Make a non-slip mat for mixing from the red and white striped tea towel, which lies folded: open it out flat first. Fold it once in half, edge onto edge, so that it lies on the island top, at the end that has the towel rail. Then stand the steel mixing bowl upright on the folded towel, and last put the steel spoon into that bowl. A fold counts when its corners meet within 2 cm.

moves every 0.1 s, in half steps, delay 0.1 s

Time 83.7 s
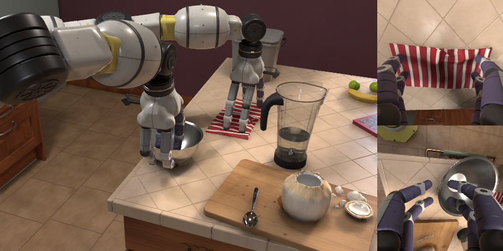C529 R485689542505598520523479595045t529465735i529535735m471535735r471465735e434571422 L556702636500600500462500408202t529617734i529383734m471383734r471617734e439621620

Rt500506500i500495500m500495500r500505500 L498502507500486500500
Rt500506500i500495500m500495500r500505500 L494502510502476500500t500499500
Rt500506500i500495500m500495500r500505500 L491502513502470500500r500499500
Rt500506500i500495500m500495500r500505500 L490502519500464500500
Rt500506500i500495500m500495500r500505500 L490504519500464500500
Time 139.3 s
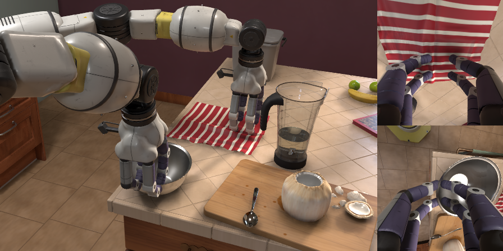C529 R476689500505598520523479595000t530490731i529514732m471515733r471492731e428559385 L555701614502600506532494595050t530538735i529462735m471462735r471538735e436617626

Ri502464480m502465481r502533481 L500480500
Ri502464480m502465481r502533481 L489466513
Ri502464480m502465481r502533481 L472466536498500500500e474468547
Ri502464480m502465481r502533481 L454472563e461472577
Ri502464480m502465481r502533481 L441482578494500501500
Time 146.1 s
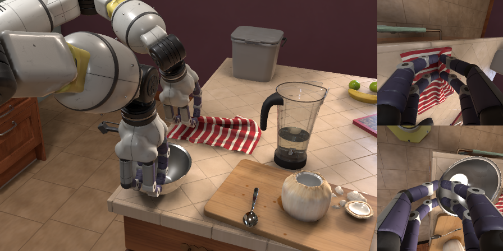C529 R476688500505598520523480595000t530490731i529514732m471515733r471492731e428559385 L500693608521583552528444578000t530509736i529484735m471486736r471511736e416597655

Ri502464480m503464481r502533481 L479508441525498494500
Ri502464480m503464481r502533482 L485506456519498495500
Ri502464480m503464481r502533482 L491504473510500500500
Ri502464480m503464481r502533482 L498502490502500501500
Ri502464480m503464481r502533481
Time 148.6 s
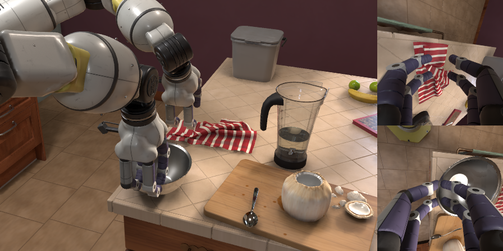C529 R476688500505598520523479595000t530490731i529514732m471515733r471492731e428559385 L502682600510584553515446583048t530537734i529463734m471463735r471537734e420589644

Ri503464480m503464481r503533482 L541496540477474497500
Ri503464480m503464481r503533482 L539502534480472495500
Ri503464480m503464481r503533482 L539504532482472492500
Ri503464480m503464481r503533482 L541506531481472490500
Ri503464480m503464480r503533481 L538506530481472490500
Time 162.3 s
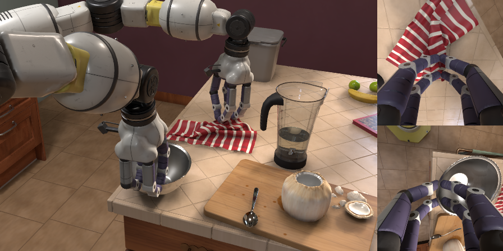C529 R476688500505598520523479595000t530489731i529513732m471515733r471492730e428559384 L537693616493600504455493589000t530508736i529487736m471491735r471515735e428609641

Ri502465480m502460476r502525489
Ri502465480m502460476r502525489
Ri502465481m502460476r502525489
Ri502465481m502460476r502525489
Ri502465480m502460476r502525489
Ri502465480m502460476r502525489
Ri502465480m502460476r502525489
Ri502465481m502460476r502525489
Ri502465481m502460476r502525489
Ri502465481m502460476r502525489
Ri502465480m502460476r502525489
Ri502465480m502460476r502525489
Ri502465481m502460476r502525489
Ri502465481m502460476r502525489
Ri502465480m502460476r502525489
Ri502465480m502460476r502525489
Ri502465481m502460476r502525490
Ri502465481m502460476r502525490
Ri502465481m502460476r502525490
Ri502465481m502460476r502525489
Ri502465481m502460476r502525489
Ri502465481m502460476r502525489
Ri502465481m502460476r502525489
Ri502465481m502460476r502525489
Ri502465481m502460476r502525489
Ri502465481m502460476r502525490
Ri502465481m502460476r502525490
Ri502465481m502460476r502524490
Ri502465481m502460476r502524489
Ri502465481m502460476r502524489
Ri502465481m502460476r502524490
Ri502465481m502460476r502524490
Ri502465481m502460476r502524490
Ri502465481m502460476r502524490
Ri502465481m502460476r502524490
Ri502465481m502460476r502524490
Ri502465481m502460476r502524490
Ri502465481m502460476r502524490
Ri502465481m502460476r502524490
Ri502465481m502460476r502524490
Ri502465481m502460476r502524490
Ri502465481m502460476r502524490
Ri502465481m502460476r502524490
Ri502465481m502460476r502524490
Ri502465481m502460476r502524490
Ri502465481m502460476r502524490
Ri502465481m502460476r502524490
Ri502465481m502460476r502524490
Ri502465481m502460476r502524490
Ri502465481m502460476r502524490
Ri502465481m502460476r502524490
Ri502465481m502460476r502524490
Ri502465481m502460476r502524490
Ri502465481m502460476r502524490
Ri502465481m502460476r502524490
Ri502465481m502460476r502524490
Ri502465481m502460476r502524490
Ri502465481m502460476r502524490
Ri502465481m502460476r502524490
Ri502465481m502460476r502524490
Ri502465481m502460476r502524490
Rt499522488i502465481m502460476r502524490
Ri502465481m502460476r502524490
Ri502465481m502460476r502524490
Ri502465481m502460476r502524490
Ri502465481m502460476r502524490
Ri502465481m502460476r502524490
Ri502465481m502460476r502524490
Ri502465481m502460476r502524490
Ri502465481m502460476r502524490
Ri502465481m502460476r502523490
Ri502465481m502460476r502523490
Ri502465481m502460476r502523490
Ri502465481m502460476r502523490
Ri502465481m502460476r502523490
Ri502465481m502460476r502523490
Ri502465481m502460476r502523490
Ri502465481m502460476r502523490
Ri502465481m502460476r502523490
Ri502465481m502460475r502523490
Ri502465481m502460475r502523490
Ri502465481m502460475r502523490
Ri502465481m502460476r502523490
Ri502465481m502460476r502523490
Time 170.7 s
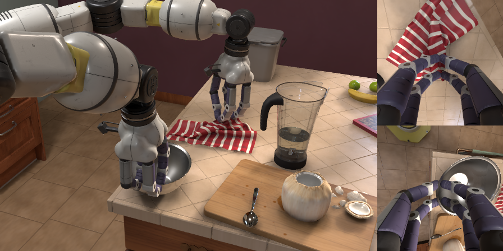C529 R476688500505598520523479595000t530489731i529513732m471515733r471492731e428559384 L537693616493600503455494589000t530508735i529488736m471491735r471515735e428610641

Ri502465481m502460476r502523490
Ri502465481m502460476r502523491
Ri502465481m502460476r502523491
Ri502465481m502460476r502523491 L502500500502502500500
Ri502465481m502460476r502523490 L507498494504506499500
Ri502465481m502460476r502523490 L511496487508512498500
Ri502465481m502460476r502523490 L520494479512520497500
Ri502465481m502460476r502523491 L524492473516528496500
Ri502465481m502460476r502523491 L528492471519530493500
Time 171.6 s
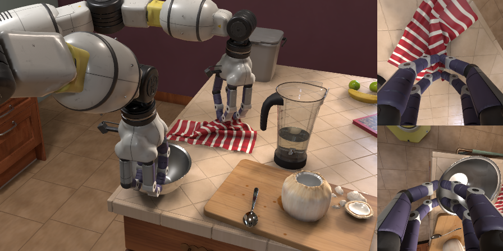C529 R476688500505598520523479595000t530489731i529513732m471515733r471492731e428559384 L540692614495599509463490592000t530508735i529488736m471491735r471515735e430608637

Ri502465481m502460476r502523491 L524494472519528493500
Ri502466481m502460476r502523491 L518496471518528491500e504476483
Ri502466481m502460476r502523490 L515498470518530491500
Ri502466481m502460476r502523490 L509498469518530491500
Ri502465481m502460476r502523490 L507502469516530490500
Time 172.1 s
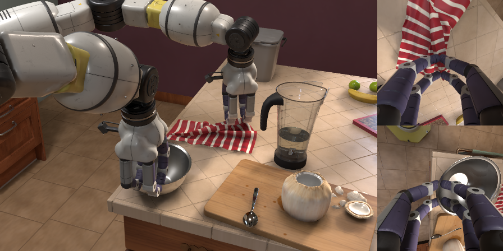C529 R476688500505598520523479595000t530489731i529513732m471515733r471492731e428559384 L546690606506596526489475596000t530508735i529488736m471491735r471515735e432603630

Ri502465481m502460476r502523491 L506502472516528490500
Ri502465481m502460476r502523491 L504502472517526492500
Ri502466481m502460476r502523491 L504502466516526490500
Ri502466481m502460476r502523491 L504506464518524489500
Ri502466481m502460476r502523491 L501508461521518487500
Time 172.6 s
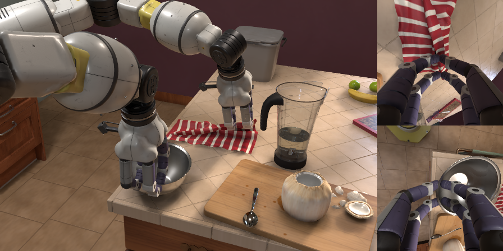C529 R476688500505598521523479595000t530489731i529513732m471515733r471492731e428559384 L548690598525588540513457589000t530508735i529488736m471491735r471515735e431599630

Ri502465481m502460476r502523491 L498510451525514484500
Ri502466481m502460476r502523491 L495510448527510483500
Ri502466481m502460476r502523491 L496512451523508486500
Ri502466481m502460476r502523491 L498510466516506490500
Ri502466481m502460476r502523491 L498508482509502494500
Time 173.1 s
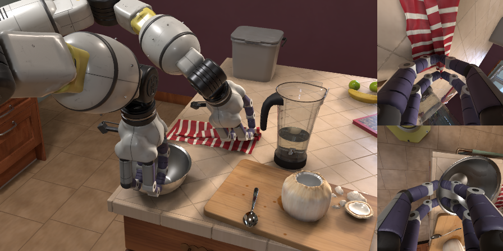C529 R476688500505598520523479595000t530489731i529513732m471515733r471492731e428559384 L549692586542573554514436575000t530507735i529488736m471491736r471514735e435597620

Ri502466481m502460476r502523491 L498504490503502497500
Ri502466481m502460476r502523491
Ri502466481m502460476r502523491
Rt499523488i502466481m502460476r502523491
Ri502466481m502460476r502523491
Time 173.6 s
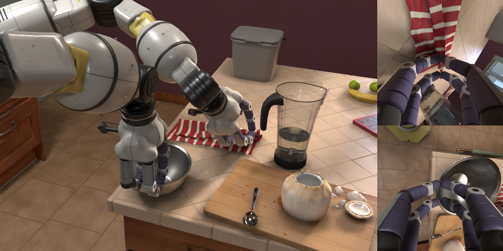C529 R476688500505598520523479595000t530489731i529513732m471515733r471492731e428559384 L548693584545570556514433573000t530507735i529488736m471491736r471514735e435597619

Ri502466481m502460476r502523491
Ri502465481m502460476r502523491
Ri502465481m502460476r502523491
Ri502465481m502460476r502523491 L498500500499500502500
Ri502466481m502460476r502523491 L496502499497498505500
Ri502466481m502460476r502523490 L491504498494498508500
Ri502465481m502460476r502523490 L485506497492500508500e495494512
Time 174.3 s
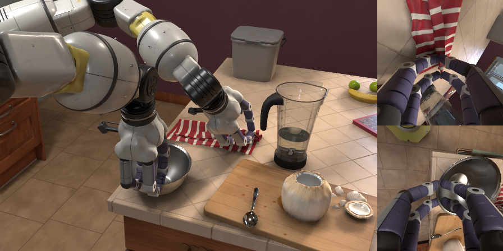C529 R476688500505598520523479595000t530489731i529513732m471515733r471492731e428559384 L547693584542572555515435574000t530507735i529488736m471491736r471514735e435597619

Ri502465481m502460476r502523491 L481504498490500511500
Ri502465481m502460476r502523491 L481504496488500511500
Ri502465481m502460476r502523491 L483506496488498511500
Ri502466481m502460476r502523490 L483506496488498511500
Ri502466481m502460476r502523490 L487504497490500511500
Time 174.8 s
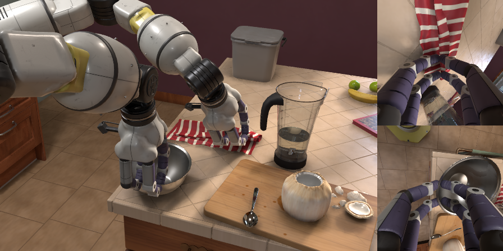C529 R476688500505598521523479595000t530489731i529513732m471515733r471492731e428559384 L542695583535581548520444580000t530507735i529488736m471491736r471514735e433596623

Ri502466481m502460476r502523490 L491502498494500508500
Ri502465481m502460476r502523491 L496502499
Rt498523487i502465481m502460476r502523491
Ri502465481m502460476r502523491
Ri502466481m502460476r502523490
Ri502466481m502460476r502523490
Ri502466481m502460476r502523491
Ri502465481m502460476r502523491
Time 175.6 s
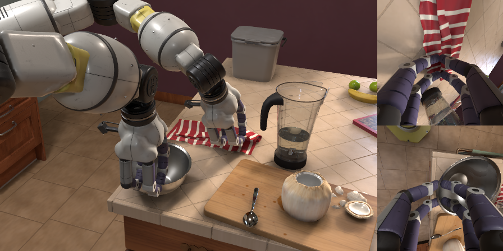C529 R476688500505598521523479595000t530490731i529513732m471515733r471492731e428559384 L540695582531584545522448582000t530507735i529488736m471491736r471514735e433597625

Ri502465481m502460476r502523491
Ri502466481m502460476r502523491
Ri502466481m502460476r502523491
Ri502466481m502460476r502523491
Ri502466481m502460476r502523491
Ri502466481m502460476r502523491
Ri502465481m502460476r502523491
Ri502465481m502460476r502523491
Ri502466481m502460476r502523491
Ri502466481m502460476r502523491
Ri502466481m502460476r502523491
Ri502466481m502460476r502523491
Ri502466481m502460476r502523491
Ri502465481m502460476r502523491
Ri502465481m502460476r502523491
Ri502466481m502460476r502523491
Ri502466481m502460476r502523491
Ri502466481m502460476r502523491
Rt499523487i502466481m502460476r502523491
Ri502466481m502460476r502523491
Ri502465481m502460476r502523491
Ri502465481m502460476r502523491
Ri502465481m502460476r502523491
Ri502466481m502460476r502523491
Ri502466481m502460476r502523491
Ri502466481m502460476r502523491
Ri502465481m502460476r502523491
Ri502465481m502460476r502523491
Ri502465481m502460476r502523491 L502502500
Ri502466481m502460476r502523491 L506502499
Ri502466481m502460476r502523491 L512500497
Ri502466481m502460476r502523491 L514500497
Ri502465481m502460476r502523491 L512500497
Ri502465481m502460476r502523491 L510500498
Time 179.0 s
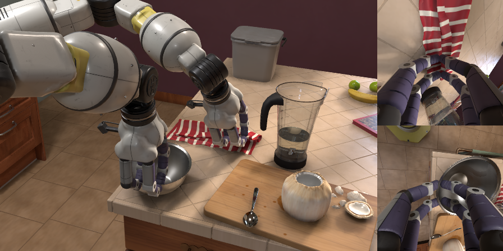C529 R476688500505598521523479595000t530490731i529513732m471515733r471492731e428559384 L542695581531584545522448582000t530507735i529488736m471491736r471514735e434598624

Ri502466481m502460476r502523491
Ri502466481m502460476r502523491 L502500500
Ri502466481m502460476r502523491
Ri502465481m502460476r502523491
Ri502465481m502460476r502523491
Ri502466481m502460476r502523491
Ri502466481m502460476r502523491
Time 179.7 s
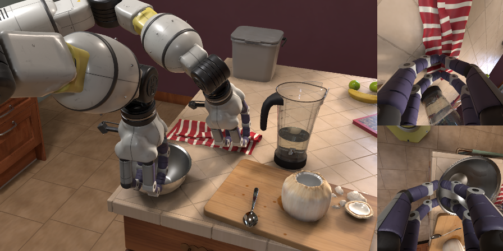C529 R476688500505598521523479595000t530490731i529513732m471515733r471492731e428559384 L543695581531584545522448582000t530507735i529488736m471491736r471514735e434598623

Ri502466481m502460476r502523491
Ri502465481m502460476r502523491
Ri502465481m502460476r502523491
Ri502466481m502460476r502523491 Lt500492496i500513494m500512494r500487495
Ri502466481m502460476r502523491 Lt500507498i500498497m500496497r500501497
Ri502466481m502460476r502523491 L500500498t500521499i500482499m500479499r500517499
Ri502465481m502460476r502523491 Lt500528500i500476500m500473500r500522500
Ri502465481m502460476r502523491 Lr500521501
Ri502466481m502460476r502523491 Lr500510500
Ri502466481m502460476r502523491
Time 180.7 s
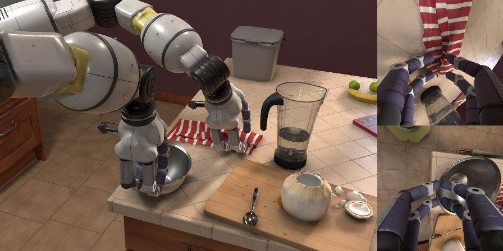C529 R476688500505598521523479595000t530490731i529513732m471515733r471492731e428559384 L543695581531584545522448582042t530534735i529467735m471467735r471534734e434598623

Ri502466481m502460476r502523491
Ri502465481m502460476r502523491
Ri502465481m502460476r502523491 L500502498
Ri502466481m502460476r502523491 L499502496
Ri502466481m502460476r502523491 L499502494
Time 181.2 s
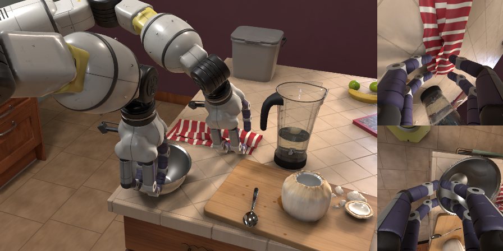C529 R476688500505598521523479595000t530490731i529513732m471515733r471492731e428559384 L543695581531584545522448582048t530537735i529464735m471463735r471537734e434598623

Ri502466481m502460476r502523491 L499500494
Ri502465481m502460476r502522491 L499498494
Ri502465481m502460476r502522491 L498488492496500501500
Ri502466481m502460476r502523491 L498474490494502501500
Ri502466481m502460476r502523491 L489460498491500504500
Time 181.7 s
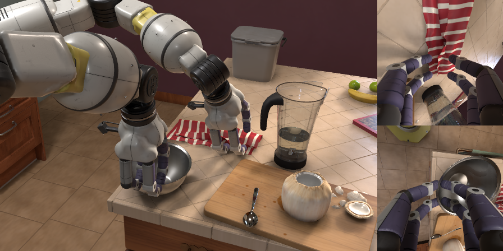C529 R476688500505598521523479595000t530490731i529513732m471515733r471492731e428559384 L543695579531584544522449583048t530537735i529464735m471463735r471537734e434598622

Ri502466481m502460476r502523491 L476456510484498510500
Ri502465481m502460476r502522491 L457460527479498513500
Ri502466481m502460476r502522491 L435472547476494518500
Ri502466481m502460476r502523491 L420482559472492521500e447498595
Ri502466481m502460476r502523491 L414492560472492521500e440504599
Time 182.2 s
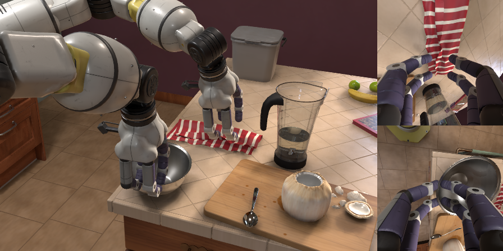C529 R476688500505598521523479595000t530490731i529513732m471515733r471492731e428559384 L533684583523592531525464590048t530537735i529464735m471463735r471537734e427594636

Ri502465481m502460476r502523491 L409500557472492521500
Ri502465481m502460476r502522491 L406508554472490519500
Ri502466481m502460476r502523491 L410518547476490518500
Ri502466481m502460476r502523491 L415528541478492518500
Ri502465481m502460476r502523491 L435532530483494514500
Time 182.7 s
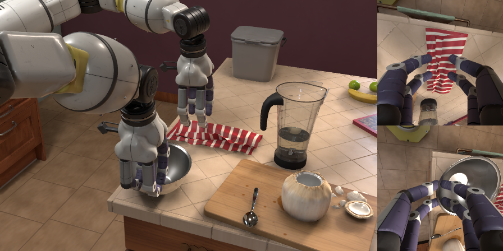C529 R476688500505598521523478595000t530490731i529513732m471515733r471492731e428559384 L508685596508599508521490597048t530537735i529464735m471463735r471537734e410598663

Ri502466481m502460476r502523491 L462534520490496511500
Ri502465481m502460476r502523491 L483526508496498507500
Ri502466481m502460476r502523491 L496512501
Ri502466481m502460476r502523491
Ri502466481m502460476r502523491
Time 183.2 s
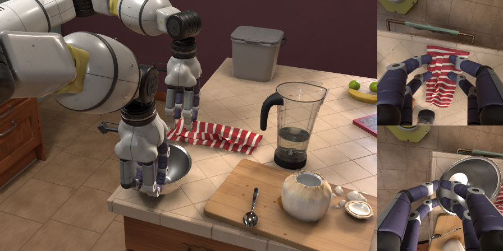C529 R476688500505598521523479595000t530490731i529513732m471515733r471492731e428559384 L498691600501600499519500598048t530537735i529464735m471463735r471537734e403604671

Ri502465481m502460476r502523491
Ri502466481m502460476r502523491
Ri502466481m502460476r502523491 L500502500t500494500i500506500m500506500r500495501
Ri502466481m502460476r502523491 L502502500r500490501
Ri502466481m502460476r502523491 L508502498t500494500m500506500r500496501
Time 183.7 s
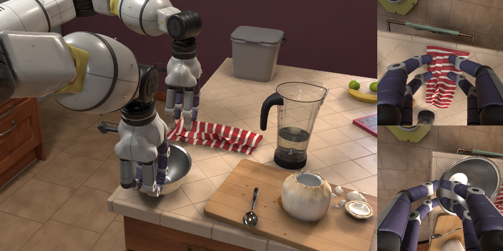C529 R476688500505598521523479595000t530490731i529513732m471515733r471492731e428559384 L498692600500600500519500598042t530534735i529466735m471465735r471535735e403604671

Ri502466481m502460476r502523491 L514502497504500499500t500495500i500505500m500506500r500494500e511490487
Ri502466481m502460476r502523490 L517502494506500499500t500492498i500511497m500511497r500490497
Ri502466481m502460476r502523490 L517500494506500499500t500498500i500503500m500503500r500497500
Ri502466481m502460476r502523491 L517500494506500499500
Ri502466481m502460476r502523491 L519502493506500499500t500502501m500497501r500503501
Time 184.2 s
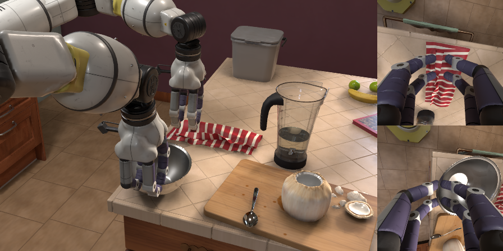C529 R476688500505598521523479595000t530490731i529513732m471515733r471492731e428559384 L502692599501600503519497598025t530526734i529475734m471475734r471525734e406603668

Ri502465481m502460476r502523491 L519504493506500499500
Ri502466481m502460476r502523490 L516508496506500499500
Ri502466481m502460476r502523490 L512514497
Ri502466481m502461476r502523491 L508524498
Ri502466481m502461476r502523491 L504532499
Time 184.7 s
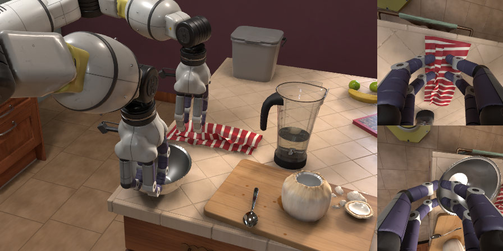C529 R476688500505598521523479595000t530490731i529513732m471515733r471492731e428559384 L506694598501600507519492598028t530527735i529473735m471473735r471527735e411602663

Ri502465481m502461476r502523491 L500532500
Ri502466481m502461476r502523490 L500524500
Ri502466481m502461477r502523491 L500516500
Ri502466481m502461477r502523491 L500512500
Ri502466481m502461477r502523491
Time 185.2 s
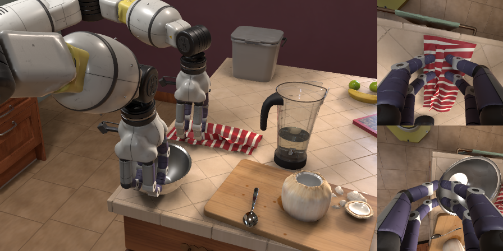C529 R476688500505598521523479595000t530490731i529513732m471515733r471492731e428559384 L506701598502600508519492598028t530527735i529473735m471473735r471527735e412605663

Ri502466481m502461476r502523490
Ri502466481m502461476r502523490
Ri502466481m502461477r502523491 L500502502502500500500i500499500
Ri502466481m502461477r502523491
Ri502465481m502461477r502523491
Ri502466481m502461477r502523491 Lt500495500i500504500m500505500r500495500
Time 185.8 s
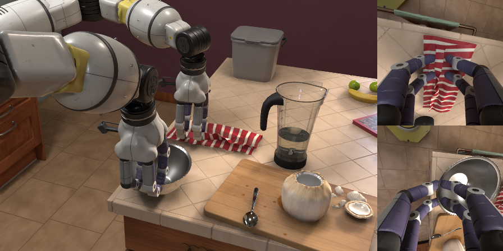C529 R476688500505598521523479595000t530490731i529513732m471515733r471492731e428559384 L506701598502600508519492598028t530527735i529473734m471473734r471527735e412605663

Ri502466481m502461477r502523491 L499500496
Ri502466481m502461477r502523491 L501500494t500495500i500504500r500495500
Ri502466481m502461477r502523491 L500500492t500495500i500504500m500505500r500495500
Ri502466481m502461477r502523491 L498502492t500495500i500504500m500505500r500495500
Ri502466481m502461477r502523491 L498502492502500500500t500495500i500504500m500505500r500495500
